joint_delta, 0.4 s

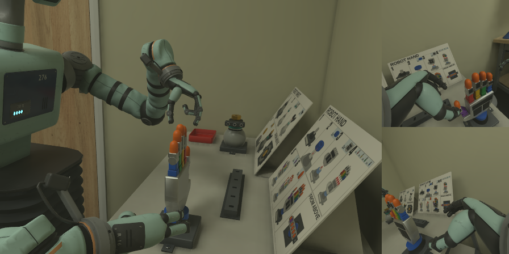R joints 33 53 -4 81 137 -70 25, 571 -281 151, -11 92 -38, 98 16 8, 63, tips 12 1 104, 18 77 105, 3 77 105. L joints 68 23 -23 110 78 -120 110, 543 -6 243, 2 -49 -87, -100 -1 -1, 31, tips 13 -9 104, 13 -69 105, 6 -37 62. Torso joints 189. Base. Camera 707 -669 411, -21 94 -26, 97 22 4

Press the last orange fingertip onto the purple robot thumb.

R500500500499500499499501t500500500m500500500 L567563519533649418600501t500500500i500500500m500500500 B500500500
